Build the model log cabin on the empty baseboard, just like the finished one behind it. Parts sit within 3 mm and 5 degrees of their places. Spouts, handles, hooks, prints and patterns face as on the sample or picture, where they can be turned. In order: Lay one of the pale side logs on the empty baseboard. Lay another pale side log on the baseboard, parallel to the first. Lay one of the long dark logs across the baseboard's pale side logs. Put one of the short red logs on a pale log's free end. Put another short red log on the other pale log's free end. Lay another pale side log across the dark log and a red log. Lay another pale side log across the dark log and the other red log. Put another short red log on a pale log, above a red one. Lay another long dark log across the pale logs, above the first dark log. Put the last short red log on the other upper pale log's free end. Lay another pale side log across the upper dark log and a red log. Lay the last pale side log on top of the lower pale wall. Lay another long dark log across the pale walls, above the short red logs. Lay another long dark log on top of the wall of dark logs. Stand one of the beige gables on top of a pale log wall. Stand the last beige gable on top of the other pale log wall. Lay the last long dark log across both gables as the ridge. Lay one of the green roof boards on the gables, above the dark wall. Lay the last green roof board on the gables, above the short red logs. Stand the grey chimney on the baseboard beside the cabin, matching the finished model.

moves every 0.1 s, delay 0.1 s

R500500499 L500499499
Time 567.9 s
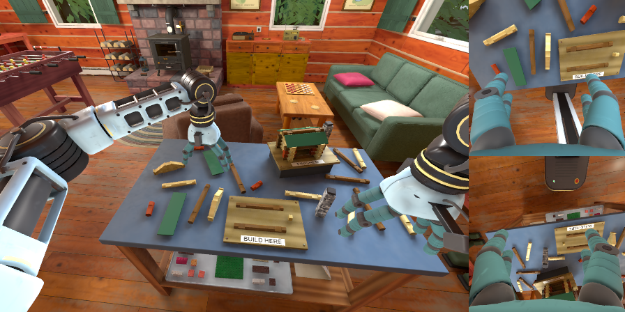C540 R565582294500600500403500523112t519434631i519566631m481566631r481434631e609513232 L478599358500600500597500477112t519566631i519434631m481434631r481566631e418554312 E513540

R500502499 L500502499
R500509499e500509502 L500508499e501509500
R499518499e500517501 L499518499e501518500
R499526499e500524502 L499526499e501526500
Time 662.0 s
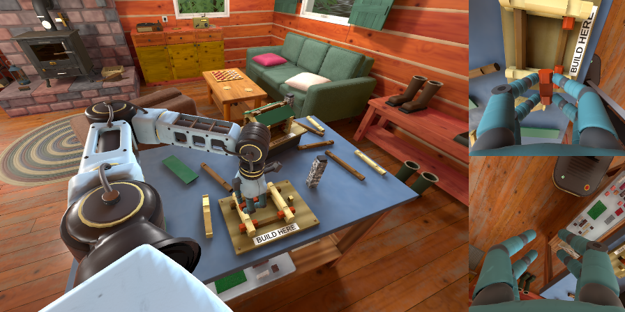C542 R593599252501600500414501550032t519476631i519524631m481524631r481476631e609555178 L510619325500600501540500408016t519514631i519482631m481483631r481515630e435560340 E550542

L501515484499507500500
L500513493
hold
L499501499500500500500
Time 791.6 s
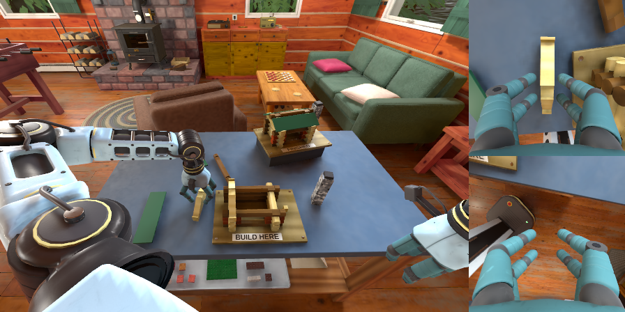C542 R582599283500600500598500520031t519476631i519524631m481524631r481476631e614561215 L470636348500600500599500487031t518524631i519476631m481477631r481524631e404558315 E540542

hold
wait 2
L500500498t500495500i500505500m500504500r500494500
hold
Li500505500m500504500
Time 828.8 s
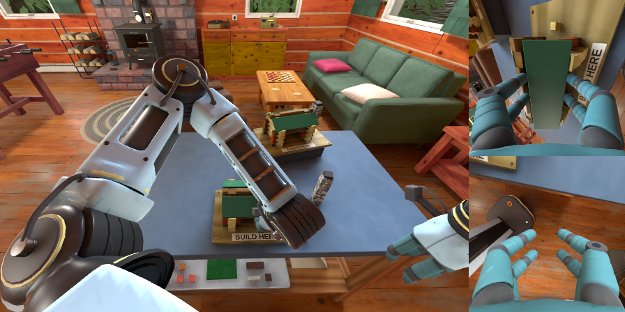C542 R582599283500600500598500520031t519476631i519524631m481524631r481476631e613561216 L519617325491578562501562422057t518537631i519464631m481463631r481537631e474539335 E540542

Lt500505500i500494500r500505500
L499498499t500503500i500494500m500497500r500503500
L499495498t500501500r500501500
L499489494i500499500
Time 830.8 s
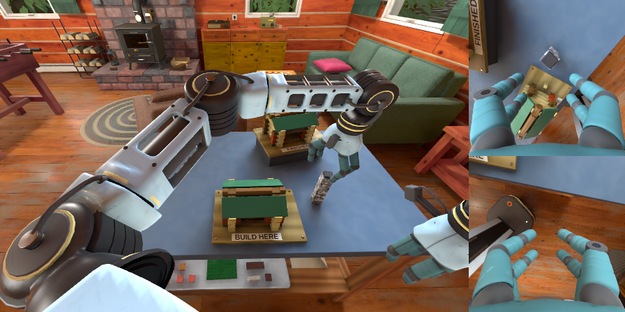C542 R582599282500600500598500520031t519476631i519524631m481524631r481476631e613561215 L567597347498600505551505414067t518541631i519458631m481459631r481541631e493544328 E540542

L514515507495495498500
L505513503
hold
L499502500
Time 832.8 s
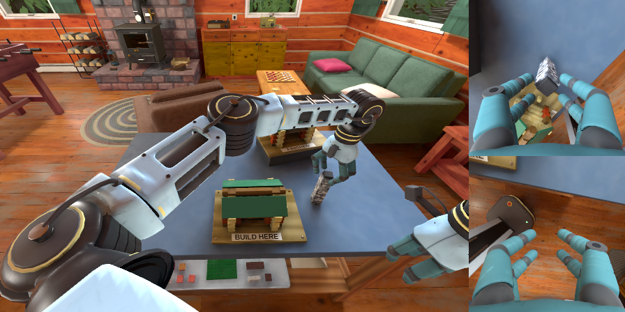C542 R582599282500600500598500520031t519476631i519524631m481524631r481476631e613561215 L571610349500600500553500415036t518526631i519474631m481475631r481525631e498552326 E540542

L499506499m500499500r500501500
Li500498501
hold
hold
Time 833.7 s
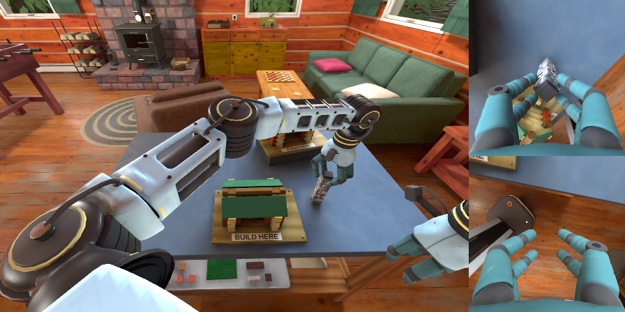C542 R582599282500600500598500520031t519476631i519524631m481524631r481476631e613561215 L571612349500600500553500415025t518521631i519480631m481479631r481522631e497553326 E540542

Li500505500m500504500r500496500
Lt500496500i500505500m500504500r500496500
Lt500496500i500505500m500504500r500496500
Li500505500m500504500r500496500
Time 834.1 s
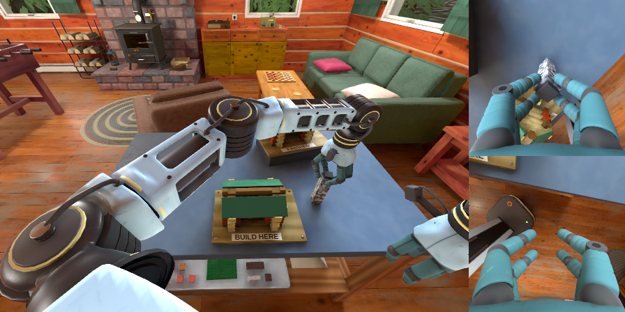C542 R582599282500600500598500520031t519476631i519524631m481524631r481476631e613561215 L571612349500600500553500415015t518516631i519485631m481483631r481517631e497553326 E540542

Lt500496500i500505500m500504500r500496500
Lt500496500i500501500m500504500r500496500
Lt500501500m500504500r500501500
L499498499t500499499i500506498m500503499r500497499
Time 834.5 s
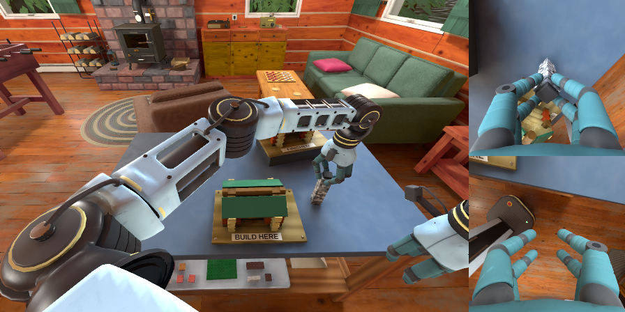C542 R582599282500600500598500520031t519476631i519524631m481524631r481476631e613561215 L571612349500600500553500415011t519514631i519487632m481486631r481515631e497553326 E540542

L499496500t500494498i500513495m500509496r500490496
L499490500t500491497i500514494m500511495r500486495
L498483499i500512495
L495473497
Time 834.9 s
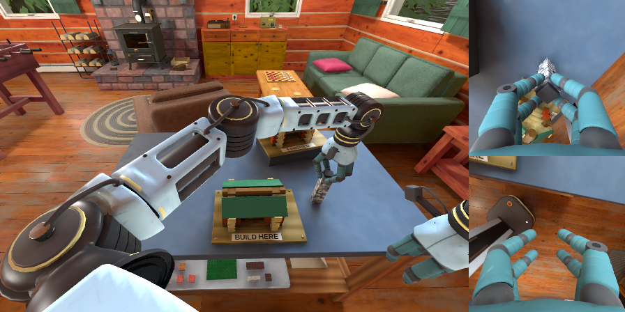C542 R582599282500600500598500520031t519476631i519524631m481524631r481476631e613561215 L571610349500600500553500415007t519513630i519490631m481488630r481513631e497552326 E540542

L489467495500498499500i500512495m500511496r500488495
L474468491500494500500t500492497i500514494m500512495r500486494e472480515
L459475485500491500500t500491496i500516493m500514494r500484493e456478521
L448483481499489500500t500490496i500517492m500515493r500483492
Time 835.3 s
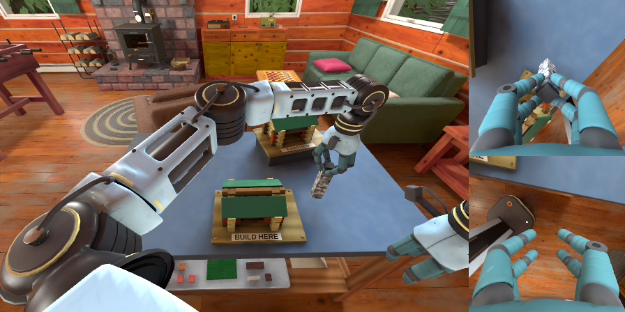C542 R582599282500600500598500520031t519476631i519524631m481524631r481476631e613561215 L564599346500600501558500418006t519512630i519490631m481488630r481513631e488545331 E540542

L445489480499488500500
L447494480499488500500
L453499482499489501500
L467507487499492501500
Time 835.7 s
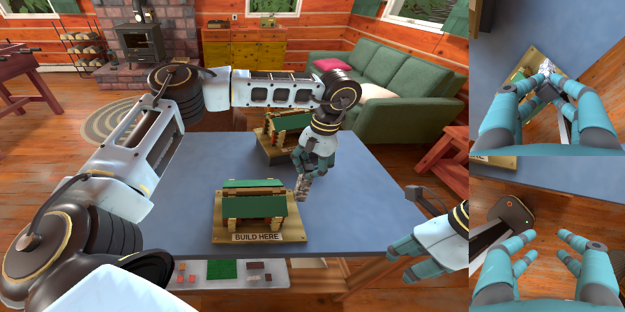C542 R582599282500600500598500520031t519476631i519524631m481524631r481476631e613561215 L546596339502600501569500428006t519512630i519490631m481488630r481513630e468541337 E540542

L481513492
L492512496499498501500
L497506498
hold
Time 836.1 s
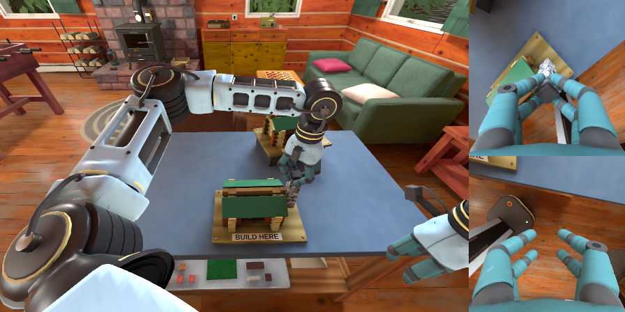C542 R582599282500600500598500520031t519476631i519524631m481524631r481476631e613561215 L541600338501600500572500430006t519512630i519490631m481488630r481513630e464543338 E540542

hold
L498502499
L497505500
L498507500
L498507500
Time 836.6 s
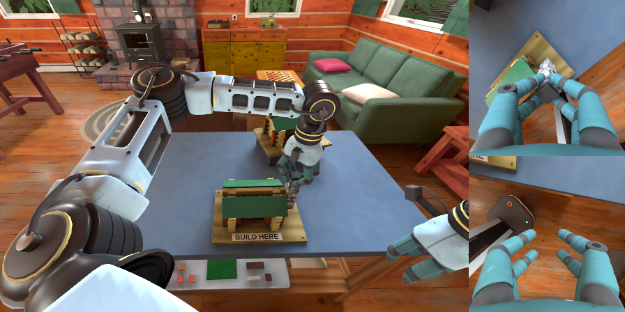C542 R582599282500600500598500520031t519476631i519524631m481524631r481476631e613561215 L540601338501600500572500430006t519512630i519490631m481488630r481513630e463543338 E540542

L499504499
hold
hold
hold
hold
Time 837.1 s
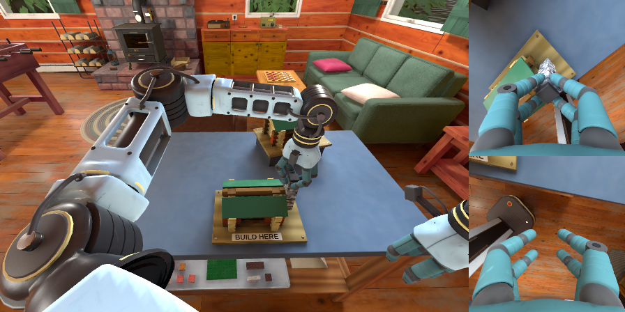C542 R582599282500600500598500520031t519476631i519524631m481524631r481476631e613561215 L540603338501600500572500430006t519512630i519490631m481488630r481513630e463544338 E540542

L500499499
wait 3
L500500499
L500501499
L500502499
L499503499
L499505499
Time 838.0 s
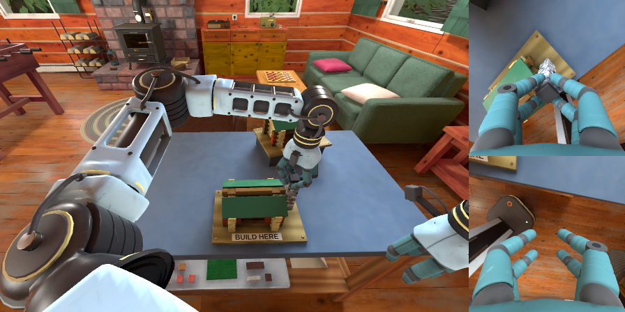C542 R582599282500600500598500520031t519476631i519524631m481524631r481476631e613561215 L541604338500600500572500430006t519512630i519490631m481488630r481513630e464544338 E540542

L499506499
L499506499
L500506499
L500506499
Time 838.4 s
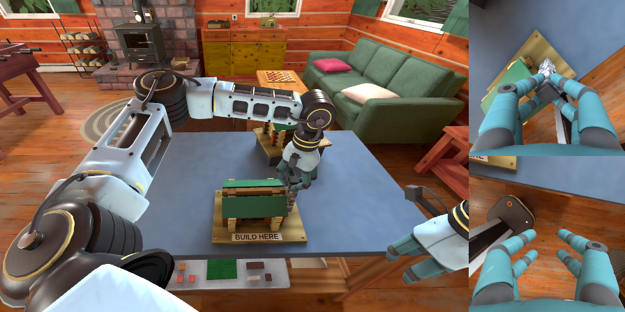C542 R582599282500600500598500520031t519476631i519524631m481524631r481476631e613561215 L541606338501600500572500430006t519512630i519490631m481488630r481513630e464545339 E540542

L500506499t499491496i501516492m501515493r501484492
L500506499i501516492m501515493r501484492
L500505499i501516492m501515493r501484492
L500505499i501516492m501515493r501484493
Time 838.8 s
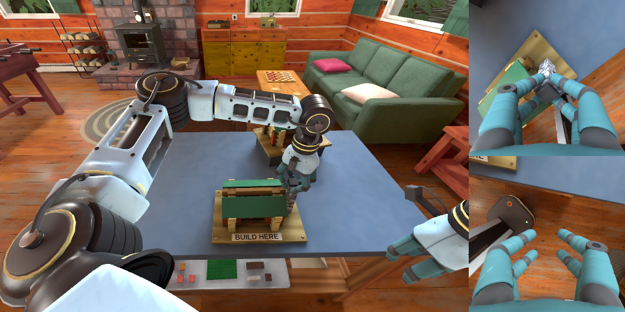C542 R582599282500600500598500520031t519476631i519524631m481524631r481476631e613561215 L541608338500600500572500430006t519512630i519490631m481488630r481513630e464546339 E540542

Li501516492m501515493r501484493
Li501516492m501515493r501484493
Li501516493m501515493r501484493
Li501516493m501515493r501484493
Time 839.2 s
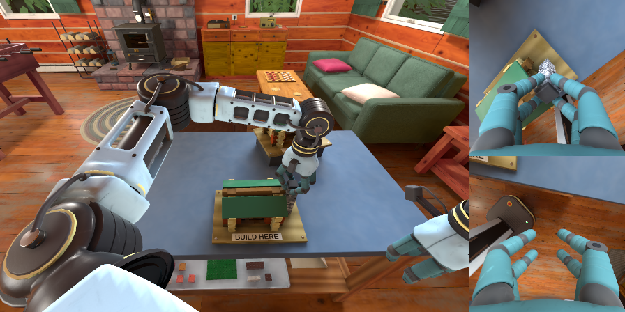C542 R582599282500600500598500520031t519476631i519524631m481524631r481476631e613561215 L541610338501600500572500430007t519513630i519489631m481488630r481514630e464547339 E540542

Li501516492m501515493r501484492
L499500499t499494497i501512495m501511495r501488495
Lt500498500i500503499m500503499r500497499
L499501499t500501500i500499500m500499500r500501500
Lt500503500i500497500m500497500r500503500
Lt500505500i500494500m500494500r500505500
Lt500520500i500477499m500480500r500519500
Lt500531500i500464498m500469500r500532499
L499498499t500524500i500473499m500475500r500524500
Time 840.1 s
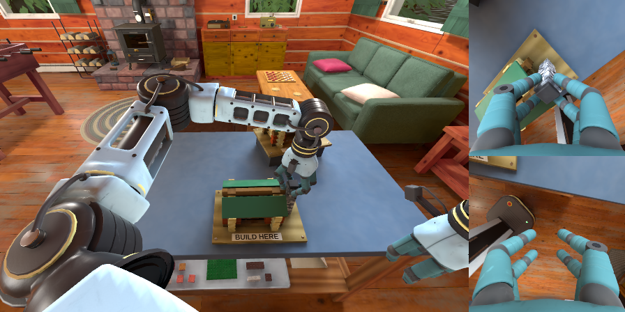C542 R582599282500600500598500520031t519476631i519524631m481524631r481476631e613561215 L541610338501600500572500430032t519525631i519477631m481477631r481524631e464547339 E540542

Lt500512500i500486500m500482500r500514500
L500497499m500494500r500504500
L500495499m500499500
L500487499
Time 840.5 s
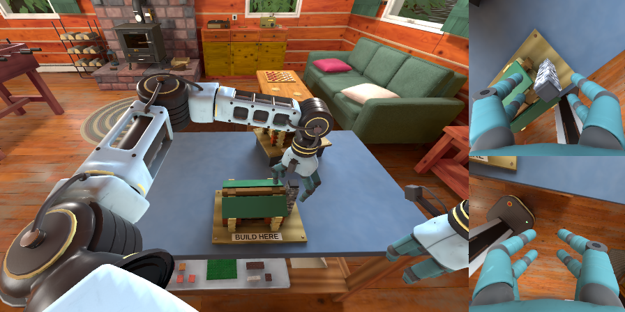C542 R582599282500600500598500520031t519476631i519524631m481524631r481476631e613561215 L541609338501600500572500430071t519543631i519456631m481456631r481543631e464547339 E540542

L500478500
L503467500
L510461500
L529469499
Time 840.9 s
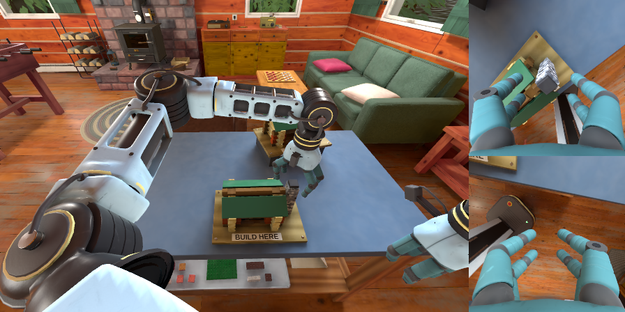C542 R582599282500600500598500520031t519476631i519524631m481524631r481476631e613561215 L542601338501600500572499430070t519543631i519457631m481457631r481543631e465543338 E540542

L547483499
L556496499
L554502500
L543503499501500500500
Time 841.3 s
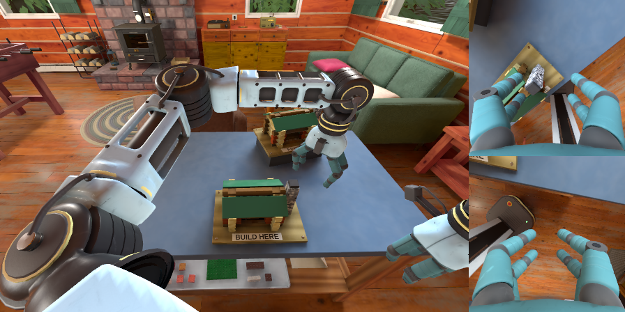C542 R582599283500600500598500520031t519476631i519524631m481524631r481476631e613561215 L558595338500600499572500430070t519543631i519457631m481457631r481543631e483542333 E540542

L530503499
L516501499
hold
hold
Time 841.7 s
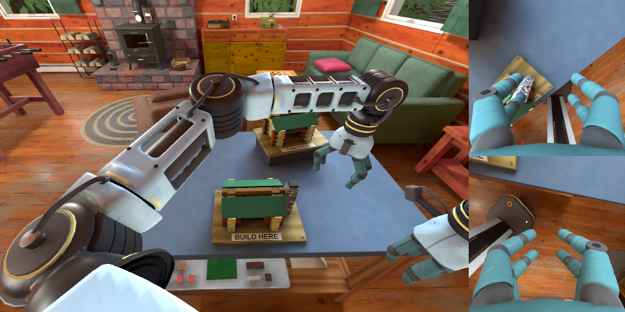C542 R582599282500600500598500520031t519476631i519524631m481524631r481476631e613561215 L568596338499600500572500430070t519543631i519457631m481457631r481543631e492543328 E540542

L499500500
hold
L498500498500499500500t499507500i500493500m500493500r500507500
L494502490500497500500t499519500i500481500m500481500r500519500e495497502
L489503481500494500500t500519501i500479500m500479500r500521500e490496505
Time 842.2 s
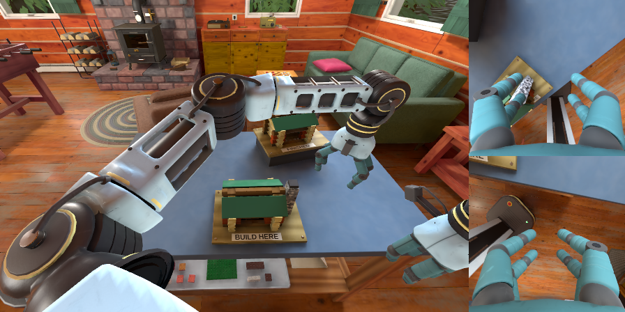C542 R582599282500600500598500520031t519476631i519524631m481524631r481476631e613561215 L568596338500600500572500431077t519547631i519454631m481454631r481546631e491543329 E540542

L483505470500490500500t500514500e483496508
L478507462500487500500e480496509
L471509456499483500500e477496510
L464511455499481500500t500501500e475496510
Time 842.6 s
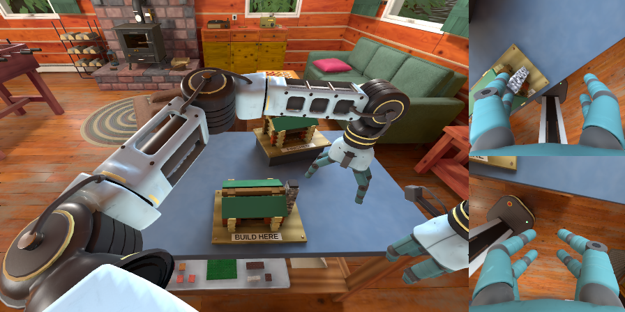C542 R582599282500600500598500520031t519476631i519524631m481524631r481476631e613561215 L562598327500600501581500441112t519564631i519435631m481435631r481565631e484541332 E540542

L458512458499480500500e471496510
L453513464499479500500e468497510
L448513471499479501500e466498509
L445512477499479501500
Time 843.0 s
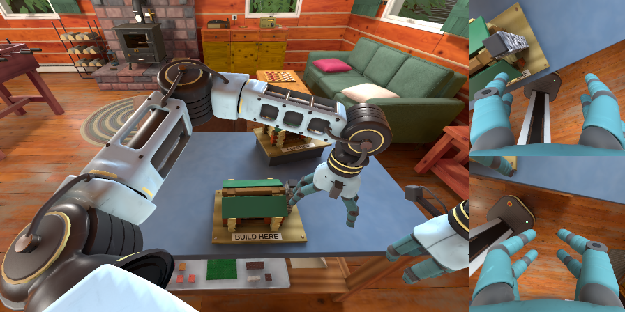C542 R582599282500600500598500520031t519476631i519524631m481524631r481476631e613561215 L548603313501600501593499463112t519565631i519435631m481435631r481565631e472539336 E540542

L442512485499479501500
L440513492499479501500
L441517500499481501500
L446522503499483501500
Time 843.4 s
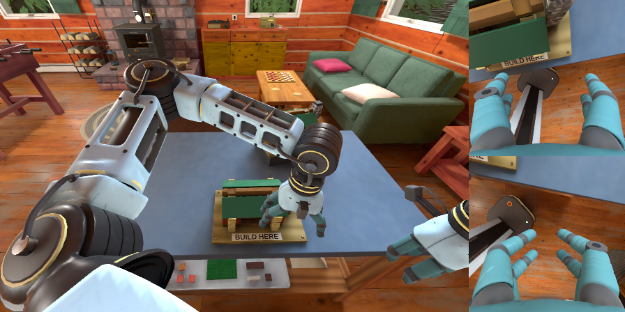C542 R582599283500600500598500520031t519476631i519524631m481524631r481476631e613561215 L527608308501600500599499488112t519565631i519435631m481435631r481565631e455541338 E540542

L460532504499488501500
L475538502500493501500
L489536500
L496528500e506508501
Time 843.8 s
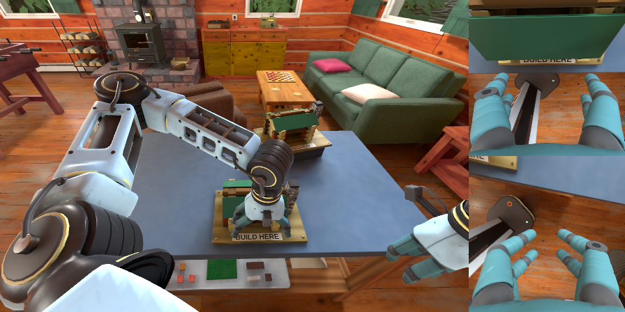C542 R582599283500600500598500520031t519476631i519524631m481524631r481476631e614561215 L514619310501600500600499502112t519565631i519435631m481435631r481565631e445548338 E540542

L499516499
hold
L500501499500500500500
hold
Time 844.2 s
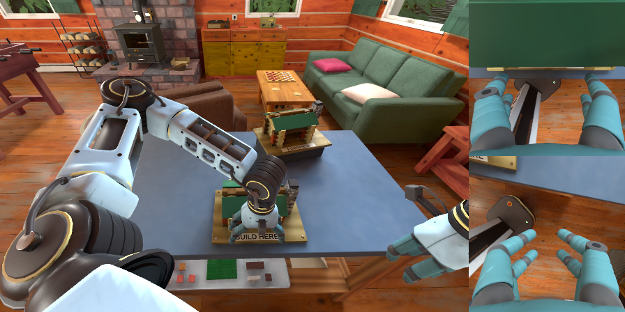C542 R582599283500600500598500520031t519476631i519524631m481524631r481476631e613561215 L514625310500600500600500502112t519565631i519435631m481435631r481565631e446548339 E540542

hold
L500499501
L499499503
L499499504
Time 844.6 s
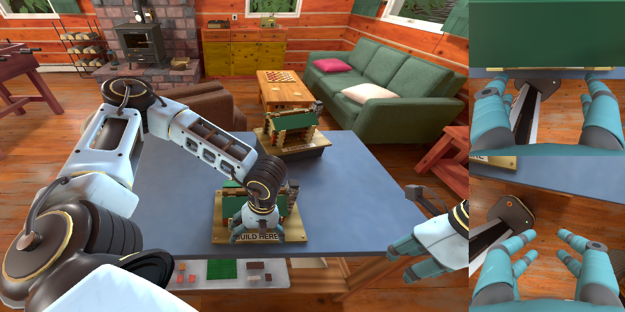C542 R582599283500600500598500520031t519476631i519524631m481524631r481476631e613561215 L514625310500600500600500502112t519565631i519435631m481435631r481565631e446548339 E540542

L499500504
L500500503
L500500502
L500499501
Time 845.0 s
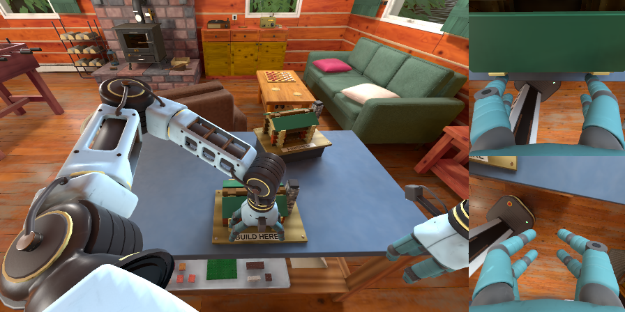C542 R582599283500600500598500520031t519476631i519524631m481524631r481476631e613561215 L514625311500600500600500502112t519565631i519435631m481435631r481565631e445549339 E540542

L499499501
L499499501
hold
hold
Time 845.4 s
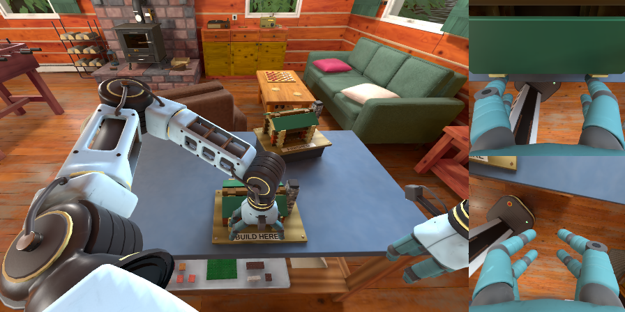C542 R582599283500600500598500520031t519476631i519524631m481524631r481476631e613561215 L514625312500600500600500502112t519565631i519435631m481435631r481565631e445549339 E540542

L500500500
Li500501500
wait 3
L499499500
Lt500500499
L498499501
hold
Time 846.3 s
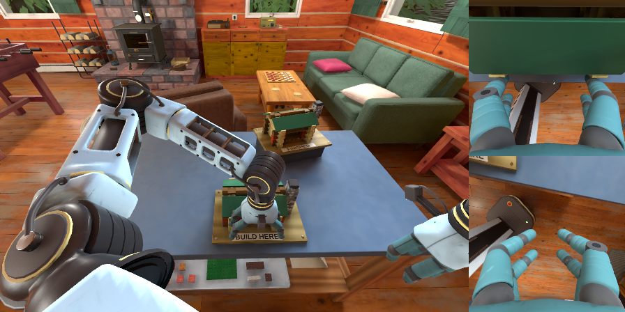C542 R582599283500600500598500520031t519476631i519524631m481524631r481476631e613561215 L514625313500600500600500502112t519565631i519435631m481435631r481565631e445549338 E540542

L498500500
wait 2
Li500499499
Lt500500501i500499500
hold
L500499494
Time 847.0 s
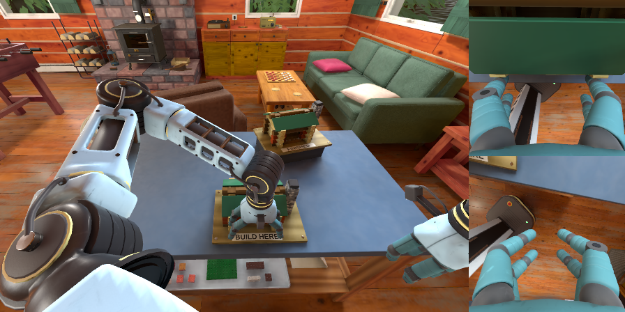C542 R582599283500600500598500520031t519476631i519524631m481524631r481476631e613561215 L513625313500600500600500502112t518566631i519435631m481435631r481565631e444549338 E540542

L500497488
L503492479
L506484473
L511471469
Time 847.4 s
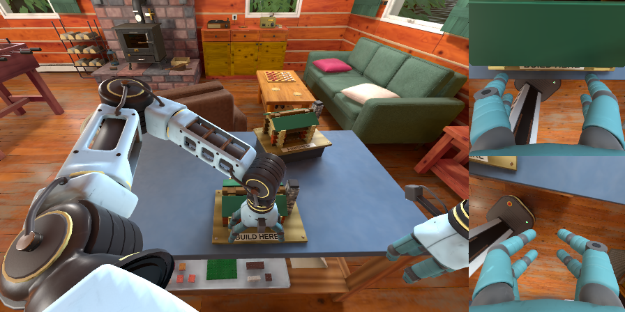C542 R582599283500600500598500520031t519476631i519524631m481524631r481476631e613561215 L514623308500600500600500502112t518565631i519434631m481435631r481565631e448547339 E540542

L515459470
L517453473
L516455476e524475494
L514463481
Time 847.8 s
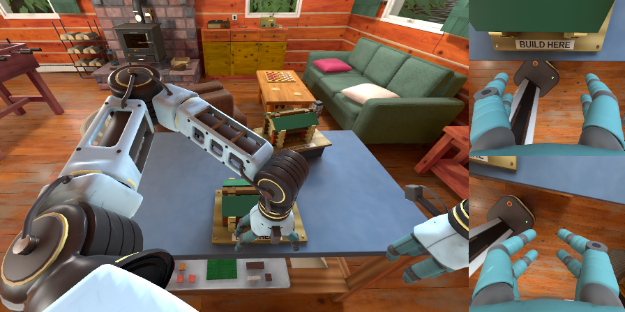C542 R582599283500600500598500520031t519476631i519524631m481524631r481476631e613561215 L519609298500600500600500502112t518565631i519434631m481435631r481565631e457540338 E540542

L510472487
L506484492
hold
L500498499
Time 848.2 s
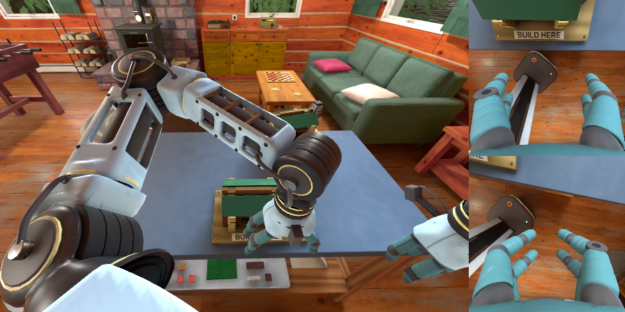C542 R582599283500600500598500520031t519476631i519524631m481524631r481476631e613561216 L523600294500600500600500502112t518565631i519434631m481435631r481565631e460536336 E540542

hold
hold
hold
hold
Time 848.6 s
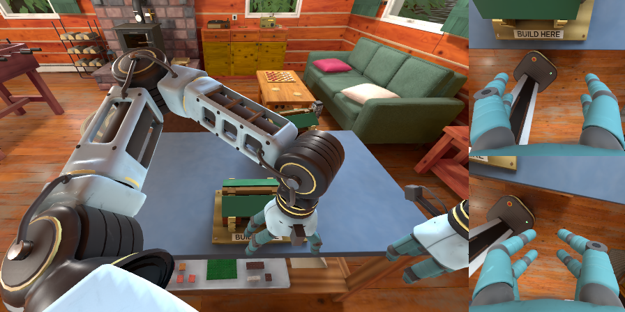C542 R582599283500600500598500520031t519476631i519524631m481524631r481476631e613561215 L523600294500600500600500502112t518565631i519434631m481435631r481565631e460536336 E540542

hold
hold
hold
hold
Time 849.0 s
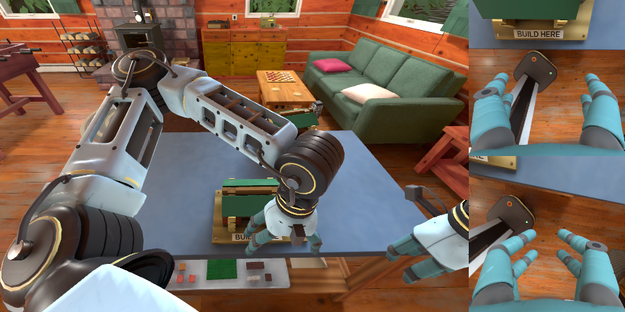C542 R582599283500600500598500520031t519476631i519524631m481524631r481476631e613561215 L523600294500600500600500502112t518565631i519434631m481435631r481565631e460536336 E540542

hold
hold
hold
hold
